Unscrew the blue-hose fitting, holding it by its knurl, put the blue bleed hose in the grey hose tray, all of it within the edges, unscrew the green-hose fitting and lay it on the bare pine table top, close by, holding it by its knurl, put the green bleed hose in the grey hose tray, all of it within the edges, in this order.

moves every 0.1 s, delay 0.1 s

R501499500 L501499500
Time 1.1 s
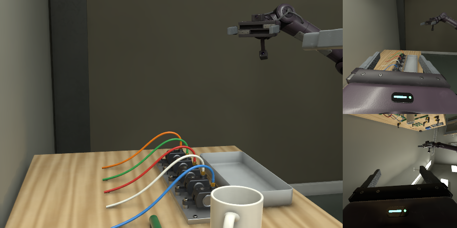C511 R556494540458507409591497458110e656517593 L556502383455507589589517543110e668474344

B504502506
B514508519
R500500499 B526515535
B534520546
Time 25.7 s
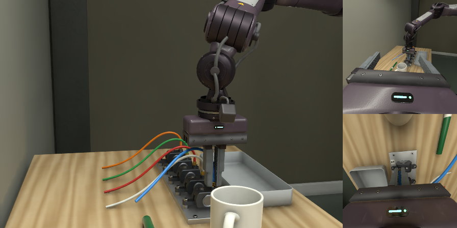C511 R521568429500600500405500469007e552470491 L558502350440507580580516558110e674473332

R502499501500446500500
R502499501500446500500
R502499502500446500500e503495493
R502499502500449500538e500504498
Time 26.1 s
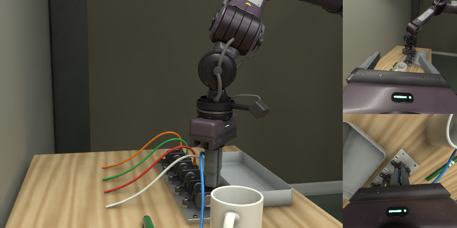C511 R521568429499600500459500409007e554463489 L558502350440507580580516558110e674473332

R502499502500465500500
R502499502500485500500
R502499502500505500500
R501499502500523500500
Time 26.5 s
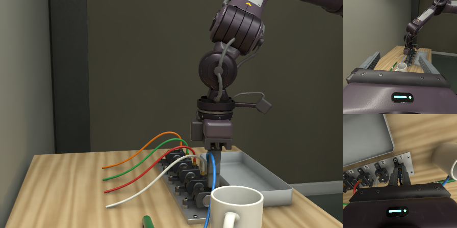C511 R521568429499600500500500400018e554463489 L558502350440507580580516558110e675473332

R500500502500539500500
R500500502500549500500
R501499501500553500500
R501499501499554500500
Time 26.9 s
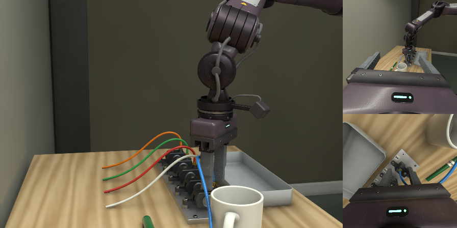C511 R521568429500600500441500419045e553468491 L558502350440507580580516558110e675473332

R501500502499555500500e499514502
R501500502500554500500
R501499502500554500500e501505497
R501499502500554500460e500500496
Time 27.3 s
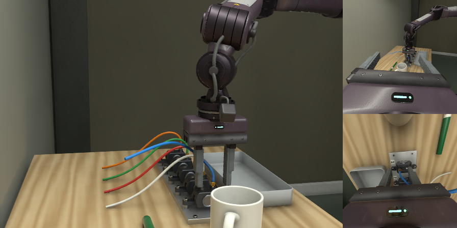C511 R521568429500600500401500490045e552474493 L558502350440507580580516558110e675473332

R501499501500554500460e501501495
R501499501500551500460
R501499502500535500500
R501500502500515500468
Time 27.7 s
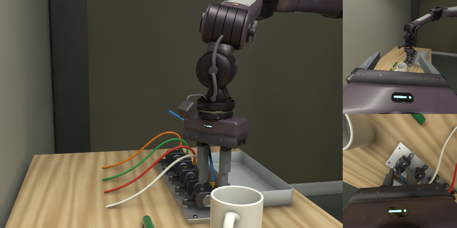C511 R521568429500600500422499563025e552475493 L558502350440507580580516558110e675473332

R501499501500495500500
R501499502500478500500
R501499502500462500500
R501499502500451500500
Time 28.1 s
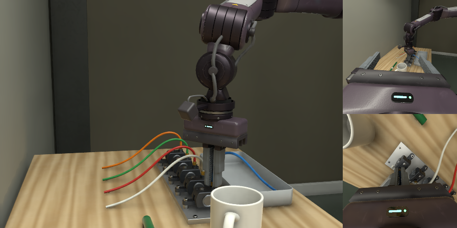C511 R521568429500600500413500549007e552475493 L558502350440507580580516558110e675473332

R501499501500446500500e502486493
R501498501500445500500
R501498501500446500500
R501498501500446500500
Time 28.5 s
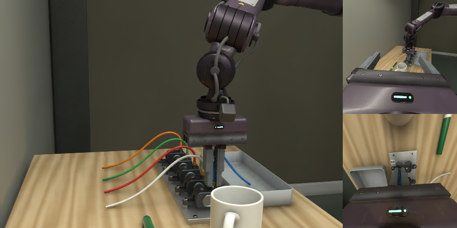C511 R521568429500600500405500469007e552469491 L558502350440507580580516558110e675473332

R501498501500446500500e505485491
R502498502500446500500
R502498502500446500500e503494494
R502497502500446500500e501500497
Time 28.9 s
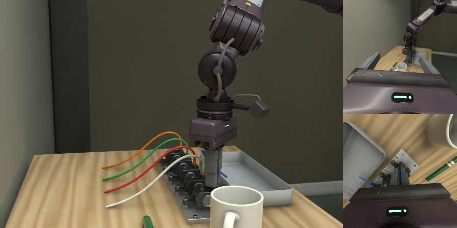C511 R521568429500600500459500409007e554463489 L558502350440507580580516558110e674473332

R502497502500446500500e501501497
R501498502500450500500e501502496
R501497501500469500500
R501496501
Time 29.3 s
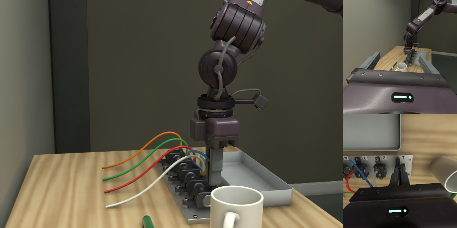C511 R521567429500600500534500406007e554462489 L558502350440507580580516558110e675473332

hold
R501499501500500500500
hold
R501499502
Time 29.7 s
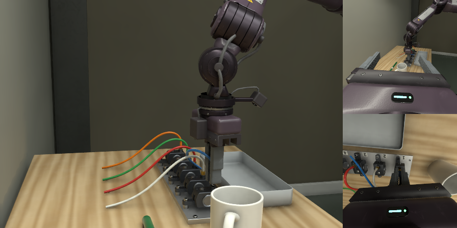C511 R521566429500600501537501407007e554461489 L558502350440507580580516558110e675473332

R501497502
R501488502
R501477502
R502464506500498502500
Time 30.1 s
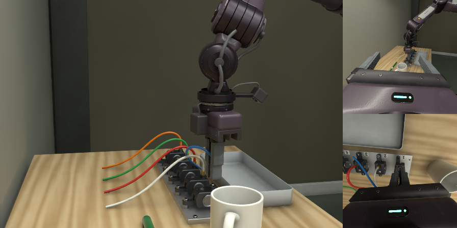C511 R521563429500600500537501407007e554460489 L558502350440507580580516558110e675473332

R504455511500495503500
R505451516500492505500
R507452520500491506500
R509460530501490507500
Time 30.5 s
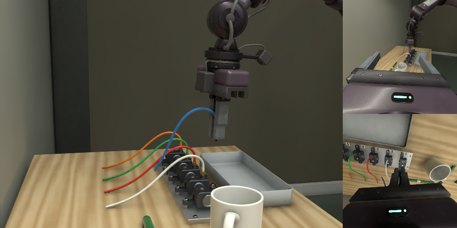C511 R523543434493600500545503411007e556447497 L558502350440507580580516558110e675473332

R512470540501488508500
R514484547502488508500
R515495551502489508500e511486543
R514503552503489507500e512491542
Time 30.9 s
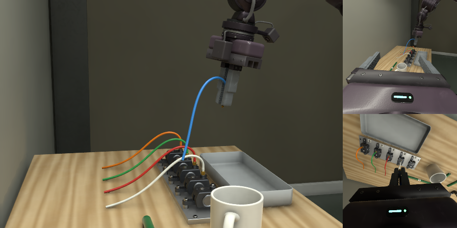C511 R528532452481598500560511420007e560435516 L558502350440507580580516558110e674473332

R515506551503489507500e511499543
R515510550503489508500e507512547
R514513548503489508500e506522548
R512516541503491507500e505525539
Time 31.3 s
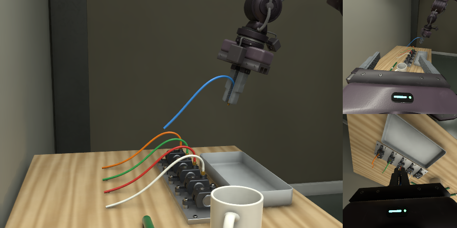C511 R534536474469595499570522433007e566435538 L558502350440507580580516558110e674473332

R509516531503493505500e503524529
R505509517502496503500e501515515
hold
R501500500
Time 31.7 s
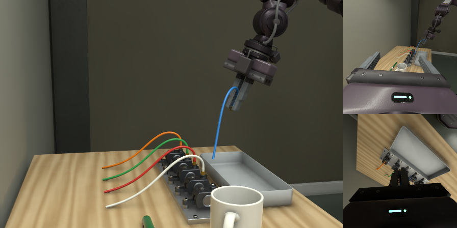C511 R537541485463593499574529440007e568445552 L558502350440507580580516558110e674473332

hold
hold
R501499502
hold
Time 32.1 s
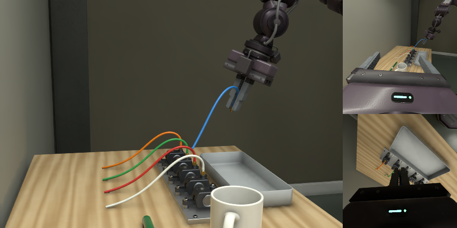C511 R537541485463593499574529440007e568445552 L558502350440507580580516558110e674473332

R500499502
hold
hold
hold
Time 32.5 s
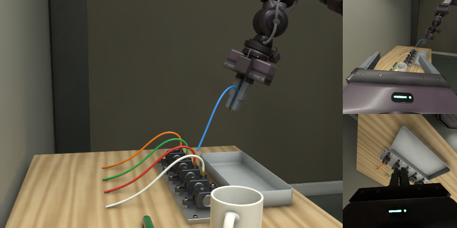C511 R537541485463593499574529440007e568445552 L558502350440507580580516558110e674473332

hold
hold
hold
R501500501
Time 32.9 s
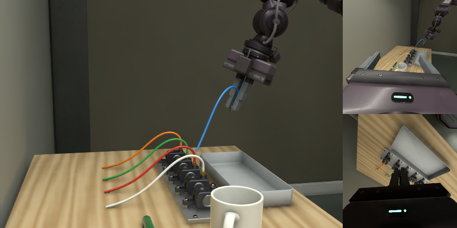C511 R537541485463593499574529440007e568445552 L558502350440507580580516558110e674473332

hold
hold
hold
hold
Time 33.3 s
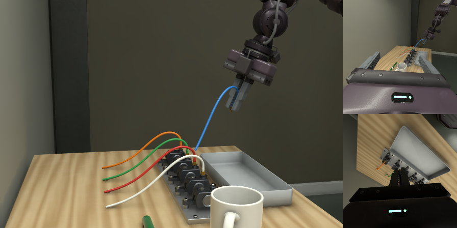C511 R537541485463593499574529440007e568445552 L558502350440507580580516558110e674473332

hold
hold
hold
hold
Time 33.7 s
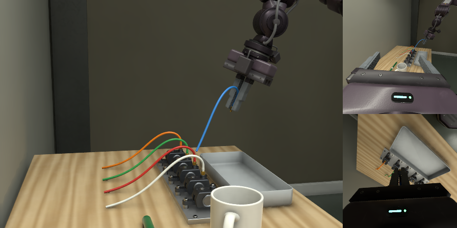C511 R537541485463593499574529440007e568445552 L558502350440507580580516558110e674473332

hold
hold
R501500501503493500500
R501500501506486500500
R501499500506484500500
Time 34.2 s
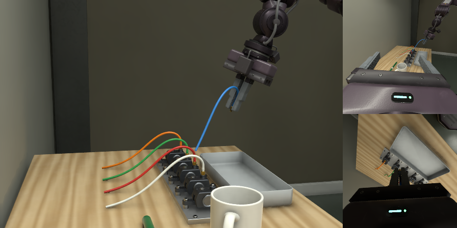C511 R537541485463593499577530444007e568445552 L558502350440507580580516558110e674473332

R501499500506484500500
R501500501506484500500e498504498
R501500501506484501500e497508501
R501499500506484501500
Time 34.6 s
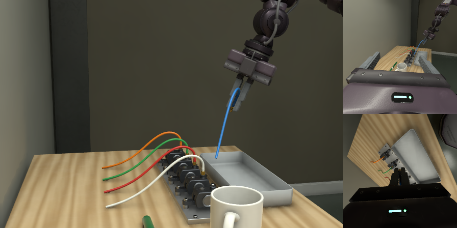C511 R537541484463593500588535468007e567445551 L558502350440507580580516558110e674473332

R501499500506484500500
R501499500506484500500
R501500500506484500500
R501500500506484500500
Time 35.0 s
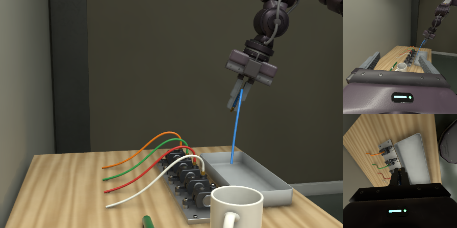C511 R537541484463593499593537494007e567446552 L558502350440507580580516558110e674473332

R501499501506485500500
R501499501506485500500
R502500500506485500500
R501500500504491501500
